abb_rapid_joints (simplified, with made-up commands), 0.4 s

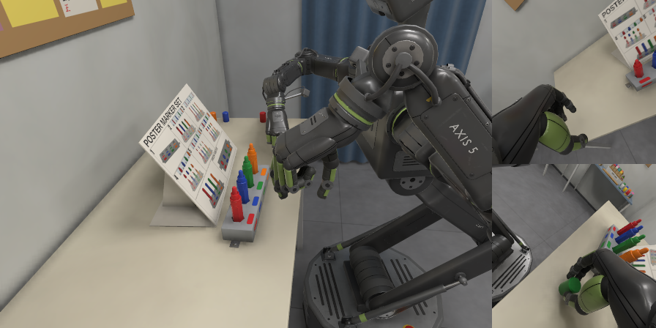R joints 82 66 -85 130 104 -57 -32, 319 -144 41, 0 0 -100, 1 100 0, 21, tips 15 28 124, 24 64 125, 6 65 125, -10 40 64, -21 39 58. L joints 130 88 -79 108 98 -102 17, 340 430 301, 0 0 -100, -100 9 0, 27, tips 15 -17 125, 15 -75 125, 6 -44 74, -10 -41 66, -21 -39 59. Torso joints 278. Base. Camera 399 817 599, 5 -85 -53, -100 0 -8
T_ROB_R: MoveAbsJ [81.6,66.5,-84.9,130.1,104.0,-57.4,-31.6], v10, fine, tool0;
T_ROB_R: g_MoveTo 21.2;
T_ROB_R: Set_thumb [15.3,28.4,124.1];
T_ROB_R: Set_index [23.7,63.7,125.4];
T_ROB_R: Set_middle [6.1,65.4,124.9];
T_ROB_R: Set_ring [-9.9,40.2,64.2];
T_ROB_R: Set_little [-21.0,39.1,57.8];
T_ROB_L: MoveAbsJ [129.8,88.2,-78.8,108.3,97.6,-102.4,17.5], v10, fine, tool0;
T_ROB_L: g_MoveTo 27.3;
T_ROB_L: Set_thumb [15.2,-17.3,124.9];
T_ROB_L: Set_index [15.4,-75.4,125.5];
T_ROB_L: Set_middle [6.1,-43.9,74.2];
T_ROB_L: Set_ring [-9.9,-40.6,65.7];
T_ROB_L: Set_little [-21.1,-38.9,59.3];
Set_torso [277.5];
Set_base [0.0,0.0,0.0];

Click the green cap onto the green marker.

T_ROB_R: MoveAbsJ [90.4,63.3,-77.9,129.3,110.4,-64.5,-20.8], v200, fine, tool0;
T_ROB_R: g_MoveTo 6.2;
T_ROB_R: Set_thumb [16.2,38.5,121.1];
T_ROB_R: Set_index [22.7,58.2,123.8];
T_ROB_R: Set_middle [6.1,61.1,123.1];
T_ROB_R: Set_ring [-9.9,40.2,59.7];
T_ROB_R: Set_little [-20.9,39.9,54.3];
T_ROB_L: Set_thumb [15.3,-17.4,124.9];
T_ROB_L: Set_index [15.3,-76.0,125.4];
T_ROB_L: Set_middle [6.0,-44.0,74.4];
T_ROB_L: Set_ring [-10.1,-40.6,65.4];
T_ROB_L: Set_little [-20.8,-38.8,59.4];
Set_base [0.1,0.0,0.0];
